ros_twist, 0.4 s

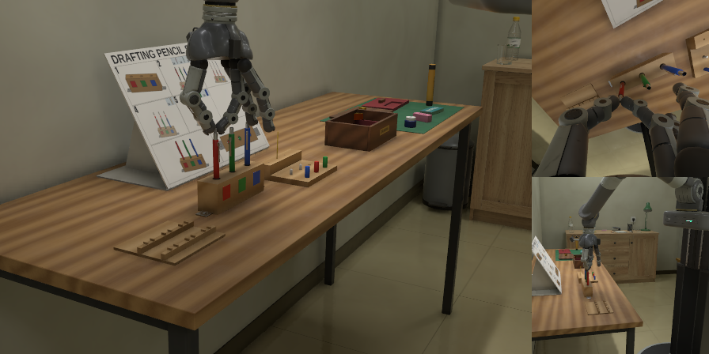R 509 -279 166, 5 2 -100, -81 -58 -5, 1, tips 0 -14 175, 30 95 176, 0 11 178, -30 95 176. Base. Camera 361 893 417, 5 -96 -29, -100 -5 1

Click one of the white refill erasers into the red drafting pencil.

twist: {linear: {x: -0.003, y: -0.005, z: 0.027}, angular: {x: 0.00, y: 0.00, z: 0.00}}
gripper: {position: 0.010}
thumb: {thumb_x: 0.000, thumb_y: -0.009, thumb_z: 0.003}
index: {index_x: 0.000, index_y: 0.004, index_z: -0.001}
middle: {middle_x: 0.000, middle_y: 0.015, middle_z: 0.001}
ring: {ring_x: 0.000, ring_y: 0.003, ring_z: -0.003}
cmd_vel: {linear: {x: 0.000, y: 0.000}, angular: {z: 0.000}}
